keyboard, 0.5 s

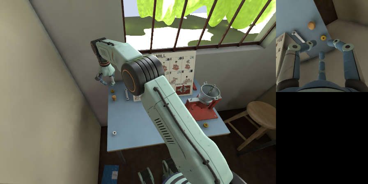R -185 561 544, 0 100 -1, -63 1 77, 35, tips 0 -26 146, 22 13 147, -22 13 147. Base. Camera 676, 0 77 64, 100 0 0

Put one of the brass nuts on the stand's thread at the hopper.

> a3 f64 w13
